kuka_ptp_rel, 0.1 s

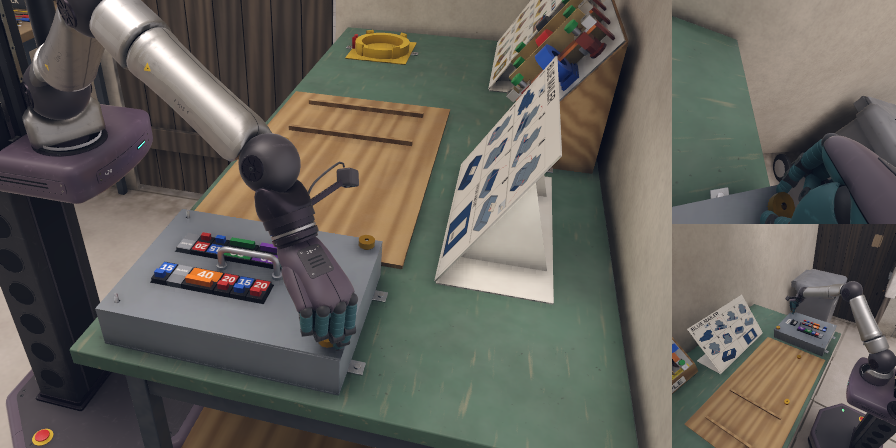R joints 33 52 10 62 -27 32 29, 684 -343 88, 0 1 -100, 76 -65 0, 10, tips 20 30 124, 15 64 125, 7 45 70, -10 41 62, -22 41 56. Torso joints 670. Base. Camera 844 -919 672, -21 80 -56, 96 26 1

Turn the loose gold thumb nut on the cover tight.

PTP_REL {A1 -0.02, A2 0.06, A3 -0.01, A4 -0.08, A5 0.00, A6 0.04, A7 0.00}
GRIP(17.1)
SET_thumb({thumb_x -3.8, thumb_y -0.2, thumb_z 0.0})
SET_index({index_x 2.7, index_y 0.1, index_z 0.0})
